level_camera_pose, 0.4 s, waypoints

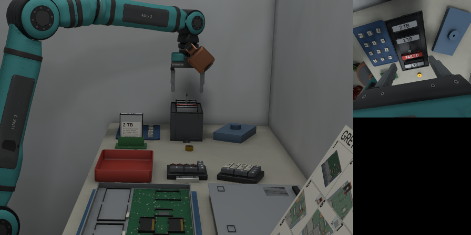R 44 331 1976, 0 100 0, 100 0 2, 84. Camera 501, 1 21 98, 100 -2 0
R511583744500600500600500502084

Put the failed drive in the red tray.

R511597744500600500600500502084
